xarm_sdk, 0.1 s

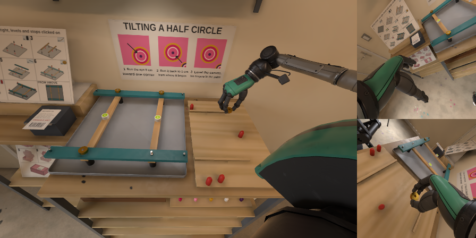R 389 -496 124, 0 -1 -100, 34 94 -1, 20, tips 15 29 124, 24 64 126, 6 64 125, -10 43 56, -22 42 51. L 398 323 218, 0 -1 -100, -93 37 0, 96, tips 15 12 123, 21 -106 124, 4 -106 125, -13 -107 122, -28 -104 102. Base. Head -33 38. Camera 110 -47 491, 61 -43 -67, -54 -84 5
right.set_servo_cartesian([389.2, -495.8, 124.4, -179.4, 0.5, 160.0])
right.set_gripper_position(181)
right.move_thumb(15.0, 28.7, 124.1)
right.move_index(24.1, 64.1, 125.5)
right.move_middle(6.0, 64.1, 124.9)
right.move_ring(-10.2, 42.9, 55.8)
right.move_little(-21.8, 41.6, 50.8)
left.set_servo_cartesian([397.9, 322.9, 217.7, 180.0, -0.6, -111.6])
left.set_gripper_position(850)
left.move_thumb(15.0, 12.0, 123.1)
left.move_index(21.1, -105.7, 124.2)
left.move_middle(4.0, -106.2, 125.3)
left.move_ring(-12.5, -106.9, 121.5)
left.move_little(-28.1, -104.4, 102.2)
base.move(0.0, 0.0, 0.0)
head.move(-32.9, 38.0)

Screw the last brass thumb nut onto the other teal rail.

right.set_servo_cartesian([388.9, -440.7, 124.1, -180.0, 0.1, 164.0])
right.set_gripper_position(48)
right.move_thumb(15.5, 43.9, 120.0)
right.move_index(22.8, 56.2, 123.4)
right.move_middle(5.9, 56.8, 122.2)
right.move_ring(-10.3, 43.5, 55.6)
right.move_little(-21.4, 41.7, 50.6)
left.set_servo_cartesian([398.1, 322.8, 217.7, 180.0, -0.6, -111.6])
